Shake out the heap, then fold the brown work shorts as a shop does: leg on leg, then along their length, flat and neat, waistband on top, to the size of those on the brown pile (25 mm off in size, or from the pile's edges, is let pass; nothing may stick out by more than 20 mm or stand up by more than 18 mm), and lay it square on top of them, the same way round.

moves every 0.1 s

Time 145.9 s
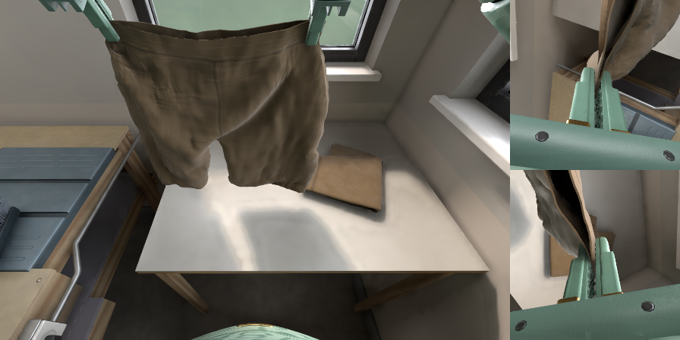C548 R523531355500590543501457590004e579516302 L437531356500590543499543410004e391518288 E500548

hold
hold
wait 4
R501500517507500500500 L500500518507500500500
R500501536514500500500 L500500536514500500500
R500503546517500500500 L499501546517500500500
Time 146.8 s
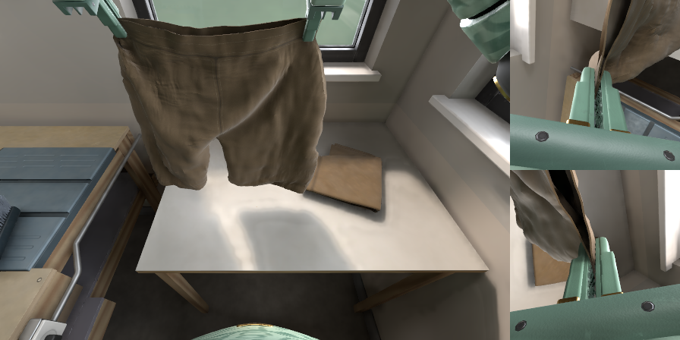C548 R522531365500585553501447585004e577521304 L437531366501585553500553415004e393521291 E500548

R501503547517500499500 L498500547518500500500
R500501545518500499500 L499499545518500500500
R500500544519500499500 L499498543519500501500
R500499544519500500500 L499498544519500501500
R501500545519500500500 L499499545519500500500
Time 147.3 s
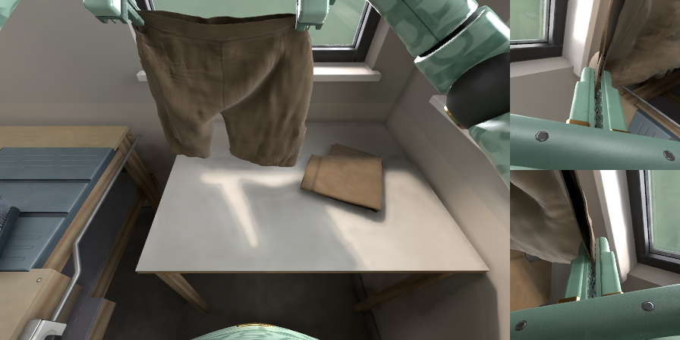C548 R522532389500565576501424565004e572531306 L437532389501566575500575434004e398531296 E500548

R500500545519500500500 L500499545519500500500
R500500544519500499500 L499498544519500500500
R500499543519500499500 L499497543519500500500
R500499542518500499500 L499497543519500500500
R500499543518500500500 L499498543519500500500
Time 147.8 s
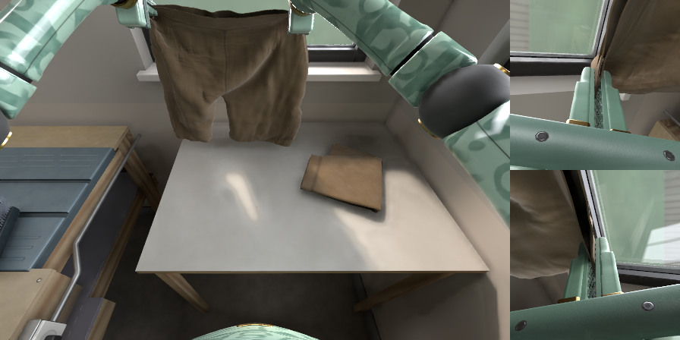C548 R522532412501539592500408539004e565535307 L436533412501539592500592461004e405538301 E500548

R501502538517500500500 L499500539518500500500
R501516514 L500515514510500500500
R501532487501500500500 L501532487501500501500e482522491
R502540472496500500500 L501541473496500501500e473524485
R502540469495500500500 L501542469494500500500
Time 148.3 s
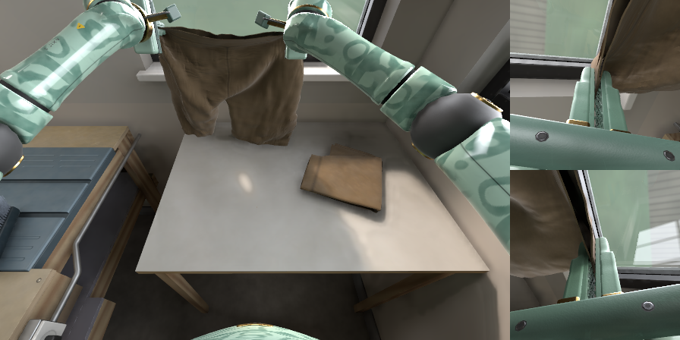C548 R522546412501532595501405532004e567544307 L437546412500532595500595468004e404547300 E500548

R501540465494500500500 L501541465494500500500
R501539459493500500500 L501539460494500500500
R501536455494500500500e527524489 L501537456494500500500
R501535454494500500500 L501536453494500500500
R501536454494500500500 L501536453493500500500
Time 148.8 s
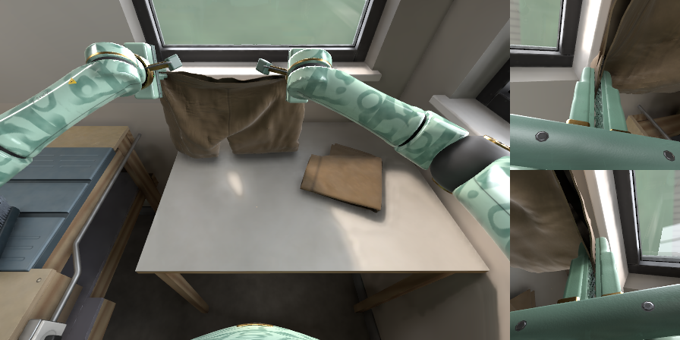C548 R522565390500542591500409542004e581558302 L437566391500542591500591458004e391558289 E500548

R500537455493500500500 L501537455493500500500
R500537455493501500500 L501538456493500500500
R501536455493501500500 L500537455493500500500
R501536454493500500500 L500537454493500500500
R501536454494500500500e511520485 L501537455494500500500
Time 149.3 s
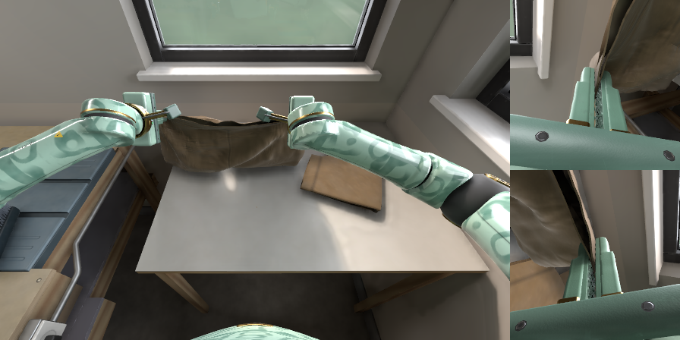C548 R523584367500552586501414552004e588571294 L437584368500552586500586448004e381564277 E500548

R500537455494500500500 L501537455494500500500
R500534458494500500500 L501535458494500500500
R500522472495500499500 L500523472495500500500
hold
R501501499499501500500 L500501499
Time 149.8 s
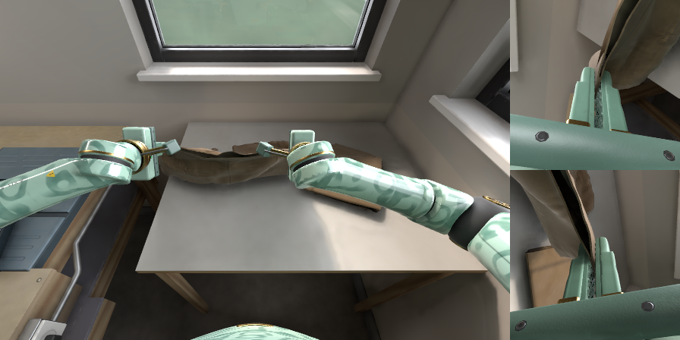C548 R523596353500557582500418557004e592579289 L437596354501557582500582443004e376567268 E500548

hold
hold
R500499499
hold
L500499499
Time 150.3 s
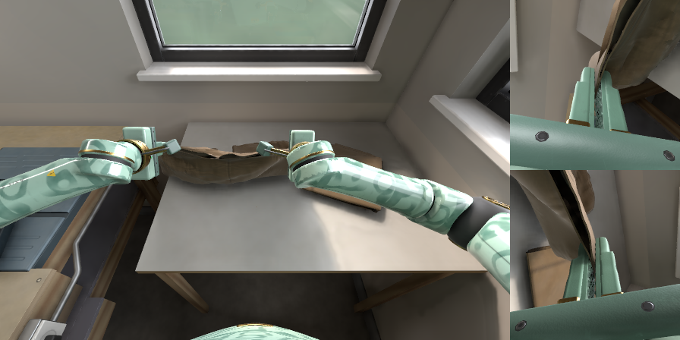C548 R523596353501557582501418557004e591579288 L437596354501558582500582442004e376567268 E500548

R500499499
R500499498
hold
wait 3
R500499500
R500499501 L500499501 B499500500
